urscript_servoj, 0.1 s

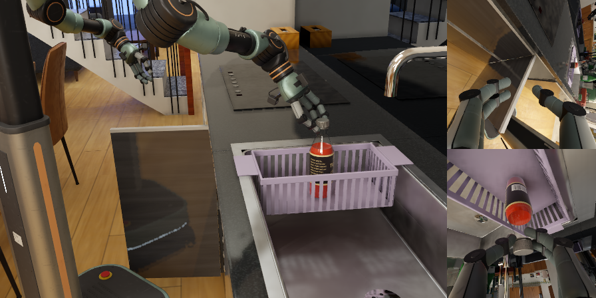R joints -13 39 87 2 -67 3, 377 -608 681, 16 -58 -80, 98 17 7, 16, tips 0 -16 145, 12 12 146, -12 22 146. L joints 22 15 51 62 -82 57, 520 206 673, 7 -73 -68, -24 -67 70, 35, tips 0 26 145, 12 -25 147, -12 -26 147. Torso joints 916. Camera -606 -1155 1086, 69 61 -39, 65 -76 -4
servoj([-0.2348, 0.6891, 1.5167, 0.0271, -1.1699, 0.0531]) # right
rq_move(222) # right
set_thumb([0.000, -0.016, 0.145]) # right
set_index([0.012, 0.012, 0.146]) # right
set_middle([-0.012, 0.022, 0.146]) # right
servoj([0.3757, 0.2631, 0.8935, 1.0855, -1.4349, 0.9999]) # left
rq_move(185) # left
set_thumb([0.000, 0.026, 0.145]) # left
set_index([0.012, -0.025, 0.147]) # left
set_middle([-0.012, -0.026, 0.147]) # left
set_torso([0.916])

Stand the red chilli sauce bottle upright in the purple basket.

servoj([-0.2387, 0.6913, 1.5254, 0.0255, -1.1739, 0.0574]) # right
rq_move(251) # right
set_thumb([0.000, 0.003, 0.136]) # right
set_index([0.012, 0.003, 0.143]) # right
set_middle([-0.012, 0.000, 0.136]) # right
servoj([0.3754, 0.2638, 0.8928, 1.0870, -1.4349, 0.9985]) # left
set_middle([-0.012, -0.025, 0.146]) # left
